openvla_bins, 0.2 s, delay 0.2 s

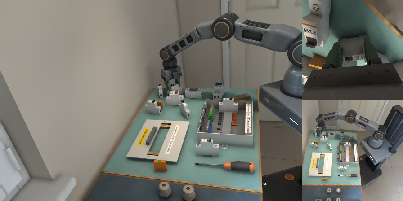R 118 -82 1432, 16 86 48, 87 -35 34, 50. Base. Camera 703, -16 -86 -49

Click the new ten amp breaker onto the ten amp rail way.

127 122 125 128 128 128 93 128 128 128
